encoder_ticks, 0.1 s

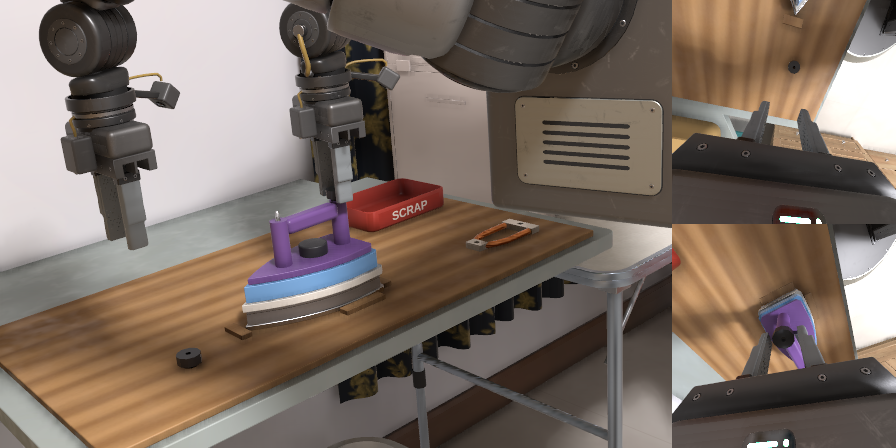R joints 113 1 -118 102 -59 17 -55, 472 -25 930, 0 0 -100, -91 42 0, 37. L joints 119 31 -127 106 -64 18 58, 524 268 962, 0 0 -100, -98 21 0, 40. Torso joints 702. Base. Camera -222 796 1237, 62 -72 -31, -78 -62 -10
3329,2055,709,3213,1382,2237,1427,37,3400,2403,604,3250,1325,2250,2711,40,702,0,0,2048

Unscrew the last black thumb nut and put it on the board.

3298,2070,757,3210,1324,2217,1788,37,3401,2403,604,3250,1325,2250,2712,40,701,0,0,2048
